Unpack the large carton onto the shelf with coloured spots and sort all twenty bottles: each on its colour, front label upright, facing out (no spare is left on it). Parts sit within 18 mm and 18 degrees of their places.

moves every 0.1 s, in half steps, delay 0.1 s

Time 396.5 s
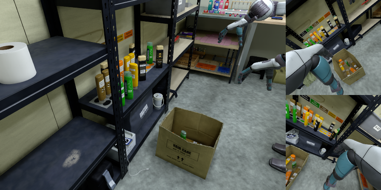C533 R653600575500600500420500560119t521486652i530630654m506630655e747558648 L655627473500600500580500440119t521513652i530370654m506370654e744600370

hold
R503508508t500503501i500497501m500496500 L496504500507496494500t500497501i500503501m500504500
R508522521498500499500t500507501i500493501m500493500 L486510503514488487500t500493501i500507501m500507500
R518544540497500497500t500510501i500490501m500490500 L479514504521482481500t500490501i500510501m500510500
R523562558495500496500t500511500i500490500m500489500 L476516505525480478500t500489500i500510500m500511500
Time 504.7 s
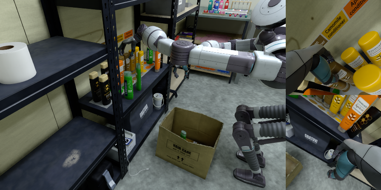C533 R583687612514599493413515547051t521522653i530594655m506594654e703634653 L466636603476596489587516454045t522475653i530409655m506409654e552588492

L500482500t500503500i500497500m500497500
L501466498t500502500i500498500m500498500
L503456497t500503500i500497500m500497500
L507464494i500499500m500499500
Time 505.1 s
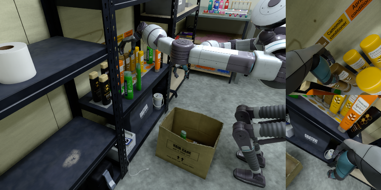C533 R583687612514599493413515547051t521522653i530594655m506594654e703634653 L466632603476596489587516454049t522476653i530407655m506407654e552587492

L520474483500496500500t500504500i500497500m500496500
L537484470500492500500t500501500i500499500m500499500e484484456
R500500500 L552492459501490498500t500504500i500496500m500496500e481484444
L562498452499488497500t500501500i500499500m500499500e482490440
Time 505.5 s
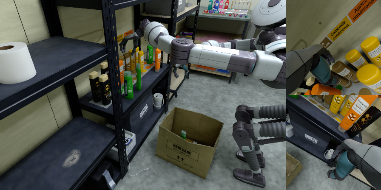C533 R583687612514599493413515547051t521522653i530594655m506594654e703634653 L471627599476596488589517457054t521479653i530405655m505405654e550584487

L575510443499486497500t500505500i500496500m500496500e481498433
L585520434500484496500t500501500i500499500m500499500e481502427
L593532425498480495500t500504500i500496500m500496500e484508430
L597542422496480494500t500506500i500494500m500494500e488514436
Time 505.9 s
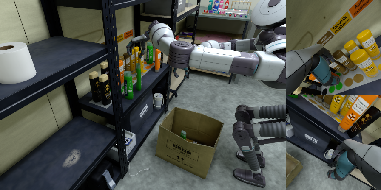C533 R583688612514599493413515547051t521522653i530594655m506594654e703634653 L487629586478597487593516466060t521482653i530402655m505401654e546583472

L596554424496480494500i500494500e491522446
L591564426496480494500e493528451
L585578430497480492500t500502500e495536461
L579588434495480491500e497540466
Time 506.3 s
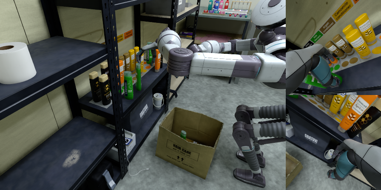C533 R583687612514599493413515547051t521522653i530594655m506594654e703634653 L507640571483597484597514479072t521488653i530396655m505396654e544587459

L572596439495482491500e499548476
L566604443495482491500e501554478
L560610447495484491500e503558482
L555614452494484493500e504560485
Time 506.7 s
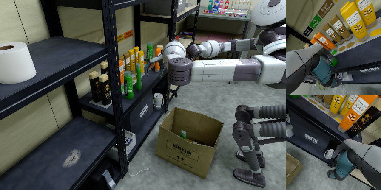C533 R583687612514599493413515547051t521522653i530594655m506594654e703634653 L522660558490597480599508491073t521488653i530396655m505396654e544597452

L552616455496486494500e507562488
L549618456496486494500e509566489
L547618457497486492500e511566489
L544618458497486492500e513566490
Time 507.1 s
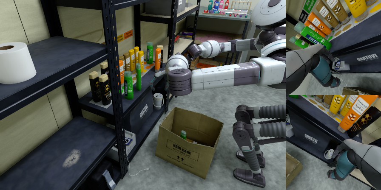C533 R583687612514599493413515547051t521522653i530594655m506594654e703634653 L533684549496597477600504501073t521488653i530396655m505396654e545610449

L543618460496486494500e515566491
L543618460496486494500e518566494
L543618460496486494500e520566493
L544618458497486497500e522566494
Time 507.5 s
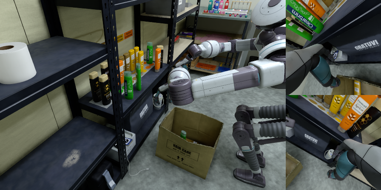C533 R583687612514599493413515547051t521522653i530594655m506594654e703634653 L542709540503597475599500512073t521488653i530396655m505396654e548623447

L549618458497486497500e525566493
L551616457497486497500e525566493
L546602459497486497500e525560493
L545590461497488497500e525554493
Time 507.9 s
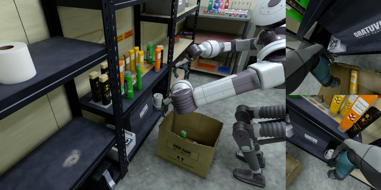C533 R583687612514599493413515547051t521522653i530594655m506594654e703634653 L553733531508596473598497522073t521488653i530396655m505396654e553637446

L545584461496488498500e527550494
L551588457496486498500e528554495
L560596452494484498500e534560493
L565598450494482498500e538564492
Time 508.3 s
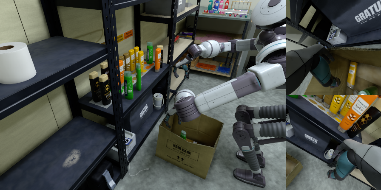C533 R583687612514599493413515547051t521522653i530594655m506594654e703634653 L563751522513595472595497531073t521488653i530396655m505396654e558648444

L569598447494482498500e541564491
L570596443496480500500e543562490
L571596441496480500500e546560489
L570596443494482499500e550560491
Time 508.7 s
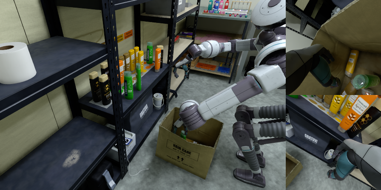C533 R583687612514599493413515547051t521522653i530594655m506594654e703634653 L578771511518594470590497544073t521488653i530396655m505396654e567661443

L569598445494482499500e551560492
L569598445494482499500e553558494
L567600444496482498500e554554495
L564598447496482498500e556552496
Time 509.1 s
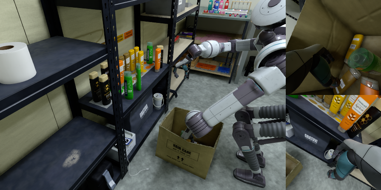C533 R583687612514599493413515547051t521522653i530594655m506594654e703634653 L592791499523592469583499556073t521488653i530396655m505396654e577674441

L554588456496484498500e552546501
L543574466498488499500e544538504
L525552478500492500500e529524504
L514532487500496500500
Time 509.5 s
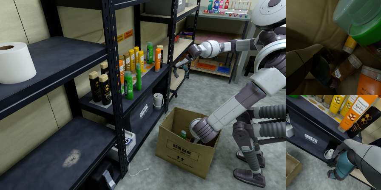C533 R583687612514599493413515547051t521522653i530594655m506594654e703634653 L603809491527591469577499564072t521488653i530396655m506396654e588683441

L505514493
Lm500499500
L499500497m500498500
hold
L499504497
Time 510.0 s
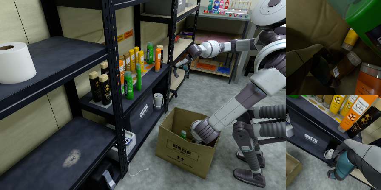C533 R583687612514599493413515547051t521522653i530594655m506594654e703634653 L604812490527591469576500565072t521489653i530396655m506396654e591686442

L496522498
L494540499m500498500
L496546500502502501500
L496542498t500499500i500501500m499500500
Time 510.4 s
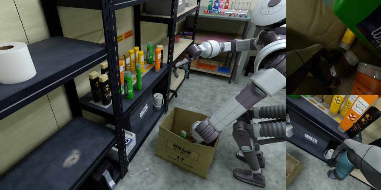C533 R583687612514599493413515547051t521522653i530594655m506594654e703634653 L604817490527591469576500565073t521489653i530396655m506396654e593687444

L497534497503500499500t500496500i500502500m500501500e512508514
L497526497t501492500i500505500m500503500
Lt500499500i500501500m501500500
L499506497t500502500i500499500m500499500
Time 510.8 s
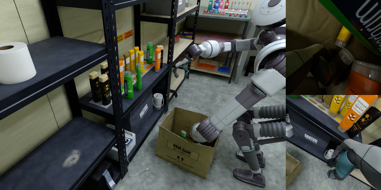C533 R583687612514599493413515547051t521522653i530594655m506594654e703634653 L604823490526591469577500564065t522484653i530399655m506398655e596690448

L498500499
L498500499t500499500i500502500m500502500
Lt500494500i500506500m500506500
Lt500491500i500510500m500509500
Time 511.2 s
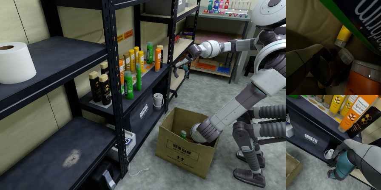C533 R583687612514599493413515547051t521522653i530594655m506594654e703634653 L604824490526591469577500564067t521486653i530398655m506399655e597690448

Lt500490500i500505500m500505500
Lt500500499i500501500m500501500
Lt501487498i500507499m500504498
Lt502474495i500516497m500509497
Lt502464492i500523495m500512496
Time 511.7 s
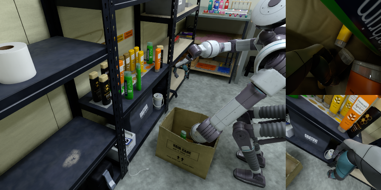C533 R583687612514599493413515547051t521522653i530594655m506594654e703634653 L604824490527591469576499564059t522482653i530403655m506403655e597690448

hold
Lt502464492i499523496m500514498
Lm500513498
hold
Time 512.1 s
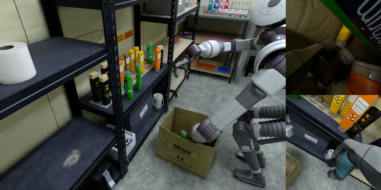C533 R583687612514599493413515547051t521522653i530594655m506594654e703634653 L604824490527591469576499565056t522481653i530405654m506404654e597690448

hold
Rt500501500i500499500 L500486500
L500472500
L498462499
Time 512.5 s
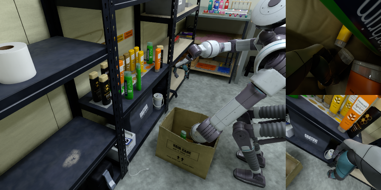C533 R583687612514599493413515547051t521522653i530594655m506594654e703634653 L604823490527591469576499564056t522481653i529405654m506404654e596690447

L500458500
L498458504499498497500e477484488
L496460505498494495500e478484491
L493458510499488491500e478484491
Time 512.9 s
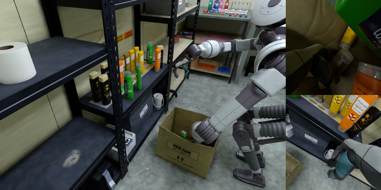C533 R583687612514599493413515547049t522523653i530593655m506594654e703634653 L604815490527591470576499565056t522481653i529405654m506404654e592687443

L493450512498482488500e478482486
L487436520499474482500t501464491e473478482
L485422526499466476500e471474477
L480406531503458468500e468470467
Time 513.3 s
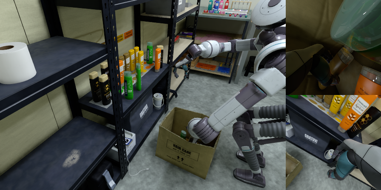C533 R583687612514599493413515547049t522523653i530593655m506594654e703634653 L603805493538589473567494574056t522481653i529405654m506404654e588683440

L478394536506450466500e471468461
L476388540509446463500e474470454
R501498498500498500500 L477388543511448463500t500465492e481474453
R500492489502490501500 L481394540512452466500e487478455
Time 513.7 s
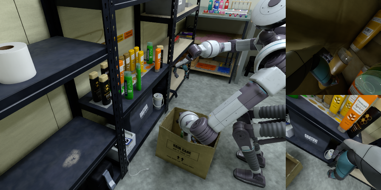C533 R583687612513599493413515547049t522523653i530593655m506594654e703634653 L600784501562578494536479591056t522481653i529405655m506404655e582677432

R499480476501478503500t500499500i500501500 L482400538513456469500t500467493i500521496e491480459
R501468457500464504500 L481402540513456471500e494484463
R500458444499452506500t500498500i500502500m500501500 L483396545513454469500t500468493i500520496m501512497e497488466
R499452426499442508500 L481390550511454463500e498490475
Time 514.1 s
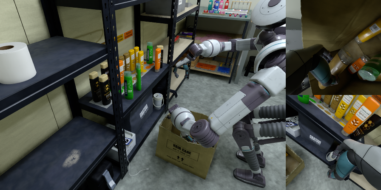C533 R583684607513599496407513533050t522523653i530593655m506594654e704632654 L596762510574563523499466594056t522481653i530405655m506404655e580672423

R499448417499438508500 L479388554510456461500e483476484
R500448413498436510500t500498500i500502500m500502500 L480388557510458456500e481478494
R502446420498436510500 L479390559511460450500e481478498
R507446429495436511500 L477394558514462447500e488488502
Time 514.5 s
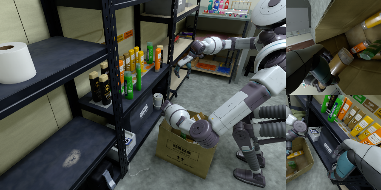C533 R582674591508600500401508491053t521521653i530595655m505595655e701629655 L593739522576541551462465586056t521481653i530405655m506404655e577668418

R508446436495436511500 L477398558517464446500e499500502
R506446440493436512500 L479404554518466447500
R503446438491438511500 L479406554523468447500
R497450431488440512500 L479410554527468448500
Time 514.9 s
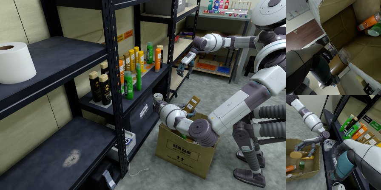C533 R584663577499600500415499448056t521520653i530596655m505596655e698626655 L588716535569508572431478569056t521481653i530405655m506404655e577668419

R491454420486444512500 L479416554530470450500
R484462415487452510500 L480428546528474455500
R482470416489460506500e425518477 L482442538524480465500e540542519
R484480436490472502500e441512481 L487460525519486476500
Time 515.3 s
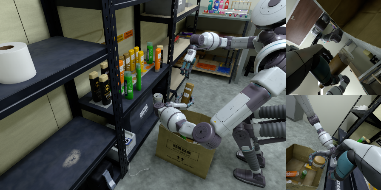C533 R582653561492599491442488419056t521520653i530596655m505596655e687628653 L583697546550473582414494550056t521481653i530405654m506404654e583675421

R491488461493484501500 L493476517513490486500
R496496483 L497490507
L498494504502498496500
L500498500501500498500
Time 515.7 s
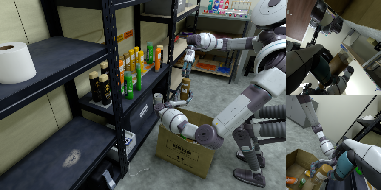C533 R580650551493599485454483413056t521520653i530596655m505596655e679630650 L580691550540460583410500543056t521481653i530405654m506404654e587680424

hold
R500504500
R499526502499498502500
R501550503497494503500
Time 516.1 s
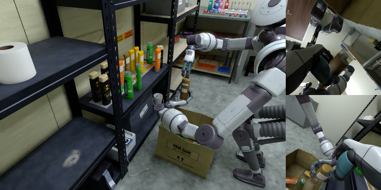C533 R579651551493599485454483413056t521520653i530596655m505596655e679630650 L580690550539460583410500543056t521481653i530405654m506404654e588680424

R501558503
R500552500t500502500i500498500m500498500
R501540498t500505500i500495500m500495500
R501530498t500509499i500494499m500497499
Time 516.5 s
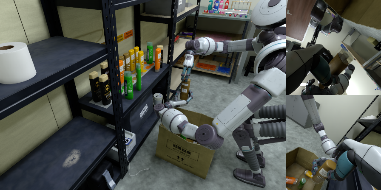C533 R579661552492598483456481412055t521520653i530596655m505596655e682636649 L580691550539460583410500543056t521481653i530405654m506404654e588680424

R500516500t500501500i500499500m500499500
Rt500501500i500498500m500499500
R500500500t501510499i500492499m500496500
Rt502520496i499486497m500492498
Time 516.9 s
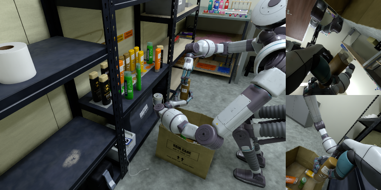C533 R579665552492598483456481412047t521525653i530592655m506593654e683638648 L580691550539460583410500543056t521481653i530405654m506404654e588680424

Rt503530492i499480495m501489497
Rt503529491i499481495m501491497
Rt503530491i500478494m500491498 Lt502467493i499520496
Ri500477494m500491498
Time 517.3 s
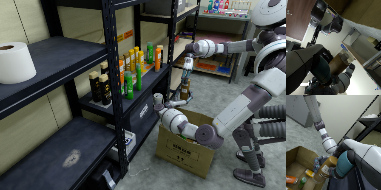C533 R579665552492598483456481412033t522532652i530586654m506586653e683638648 L580691550539460583410500543056t521481653i530405654m506404654e588680424

Rt503530490
Rt503531490
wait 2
L500500500t501483498i500510499m500506499
Lt501500500i500501500m500501500
Rt503530490i499480494m500493498 Lt500501500i500499500m500499500
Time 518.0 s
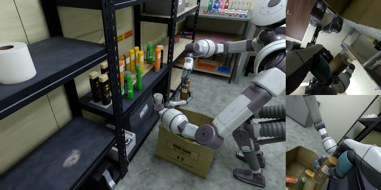C533 R579665552492598483456481412032t522532653i530585654m506584653e683638648 L580691550539460583410500543057t521482653i530405655m506404654e588680424

hold
Rt503529491 Li500499500m500499500
Lt500500499i500499500m500499500
Lt500504500i500495500m500495500
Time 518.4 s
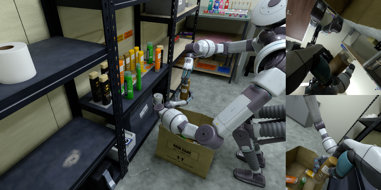C533 R579665552492598483456481412033t521532653i529585654m505584653e683638648 L580691550539460583410500543061t521484653i530403655m506402654e588680424

L502500501t500508500i499491500m500491500
Rt503528492i500481495 Lt500507500i500493500
Rt503527492 Lt500503500i500497500m500497500
Lt500499500
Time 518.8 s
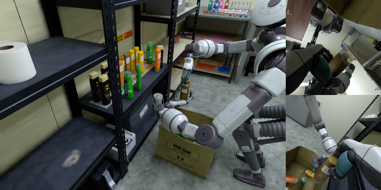C533 R579665551492598483456481412033t521532653i530585654m505584653e683638648 L580691550539460583410500543076t521490653i530395655m506394654e588680424

Rm501494498
Ri500482495 L495504491
L487512475
L480520461
L480522456
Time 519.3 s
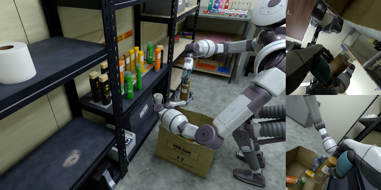C533 R579665552492598483456481412033t521532653i530585654m506585653e683638648 L579692548539460583410500543074t521489653i530395655m506394654e588680423

L478518460495502507500
L472512468486506513500
R492492503500504500500 L463506475474512526500
R476484509502512501500e489486504 L455502478465516537500
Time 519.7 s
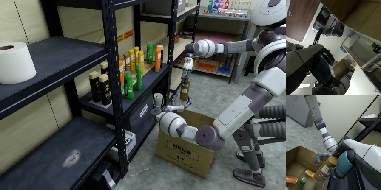C533 R579665551492598483456481412033t521532653i531585654m506585653e683638648 L574696540542465584411499545074t521489653i530395655m506394654e586677419

R457472519503520499500e479478504 L452498480461518544500
R439458526504530500500e469474502 L453496482462520549500
R423444532505538498500e457470499 L456496486463520551500e431414503
R410436538505546498500e448466495 L458494486466518553500e430400501
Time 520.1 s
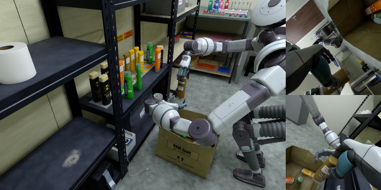C533 R571660555490599486445483418033t521532653i531585654m506585653e679634648 L566698535557501582419487557074t521489653i530395655m506394654e573664418

R403430539505550498500e439462491 L458494482470516555500e430386496
R402430541505552498500e433460489 L461492479474518556500e437382495
R402430541505552498500e428460484 L462494473477518558500e452400490
R402432541506552496500t504526492e426458479 L463494469481520559500
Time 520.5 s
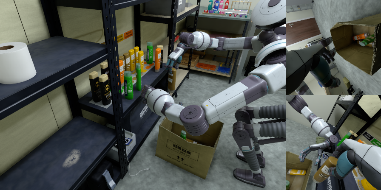C533 R552647563490599493420487441033t521532653i531585654m506585653e666627647 L557699531559540570435472571074t521489653i530395655m506394654e559642417

R400434540503554497500e424458474 L461492464486524559500
R400438540503556499500e424458470 L457488458490528559500
R399448542501554498500e425462466 L453486452494534554500
R399456544500554500500e428464460 L450480450498540551500
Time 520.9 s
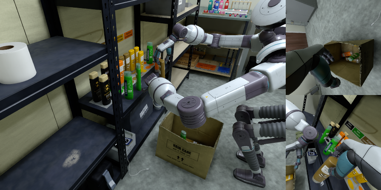C533 R531634572491600498404491475033t522532653i531585654m506585653e651619641 L548699523546569556463458583074t521489653i530395655m506394654e555628414

R396466545501554503500e429468457 L446478449498546545500
R392478549502554505500e428472450 L441472449496550540500
R387494550502552505500e429482443 L440470452494554534500
R387506551503548508500e432484440 L438464456493556532500
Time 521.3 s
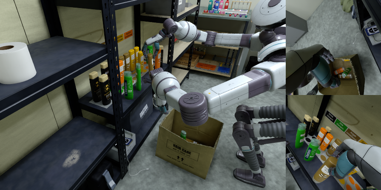C533 R510627581491600500401491513033t522532653i531585654m506585653e636612632 L536695511536583541506453588074t521489653i530395655m506394654e554619407

R400516546505540509500e439488444 L444464458492558529500
R418518539506532507500e451490451 L443460460490556528500
R440518529507522505500 L447458462490556528500
R462514518505514504500 L449458463490556528500
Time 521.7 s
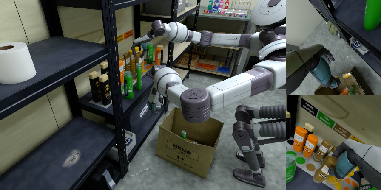C533 R489630591489599504409488541033t522532653i531585654m506585653e623609620 L523687502531592523550464579074t521489653i530395655m506394654e554611403

R480506511505508504500 L452458464489558530500
L455454468491556531500e518468453
L458452467493556532500e526478444
L458448467492554534500e532482435
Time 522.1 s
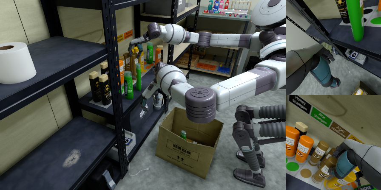C533 R483632594487599507413485547033t522532653i531585654m506585653e620609616 L512679494516599506583483553074t521489653i530395655m506394654e557604395

L463454469492550534500e533484438
L469458476496542531500e533482444
L477466482496530524500
L488476486497518516500
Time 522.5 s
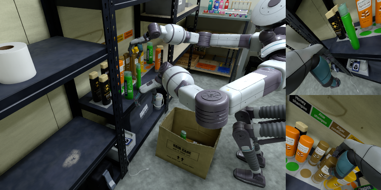C533 R483632594487599508413485546033t522532653i531585654m506585653e620609616 L503669488494600498598506520074t521489653i530395655m506394654e563600382

L494490493501510509500
L497498497500504504500
hold
hold
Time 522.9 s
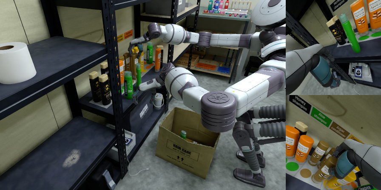C533 R483632594487599508413485546033t522532653i531585654m506585653e620609616 L501665486485599498598515511074t521489653i530395655m506394654e566599378

hold
hold
R503504499501500503500
R504510500502500505500
R504512502502500505500t505527492i499481495m500493498
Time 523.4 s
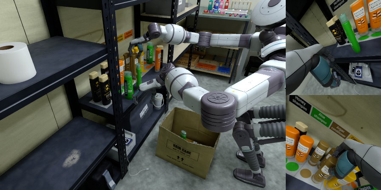C533 R483632594486599508413484546033t522532653i531585654m506585653e620609617 L501666486485599498598515511074t521489653i530395655m506394654e566599378

R502510501
R502508501
R500506500t503520494i499486496m500495498
R500502500t500507499i500495499m500499500
